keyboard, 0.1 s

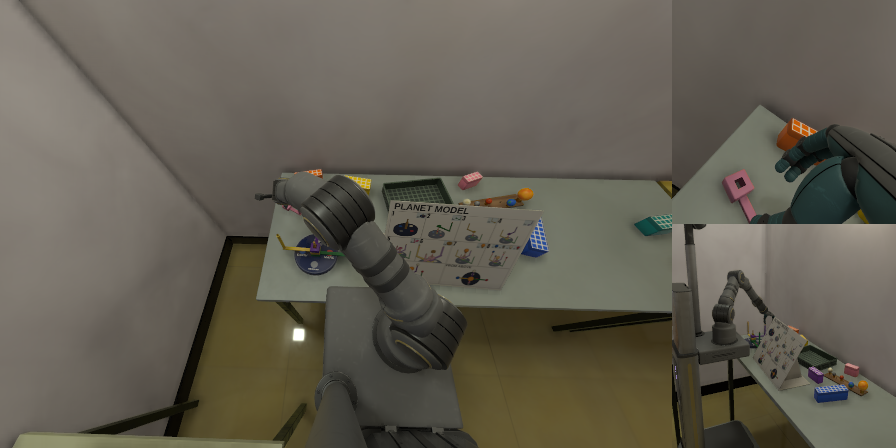R -174 653 496, -20 98 2, 12 0 99, 43, tips 12 12 104, 18 67 105, 4 67 105. Base. Camera 752, 0 86 52, 100 0 0

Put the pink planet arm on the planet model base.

> a5 f7 w7 e4 j1
